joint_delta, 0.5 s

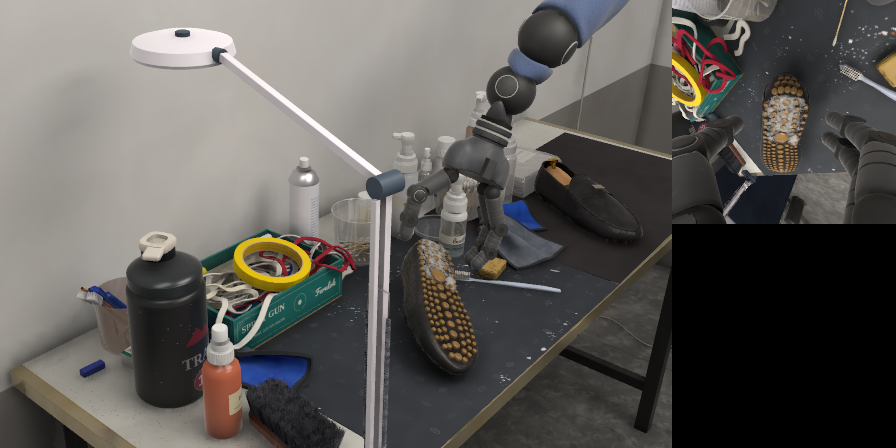R joints -22 132 4 120 -22 12 -39, 723 -420 860, 39 26 -88, -91 -4 -42, 107, tips 0 -66 177, 15 64 178, -15 64 178. Torso joints 475. Camera 1010 764 1493, -9 -89 -45, -100 8 3

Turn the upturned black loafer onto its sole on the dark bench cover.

R427508530482521472504485t500502499i500493500m500493500
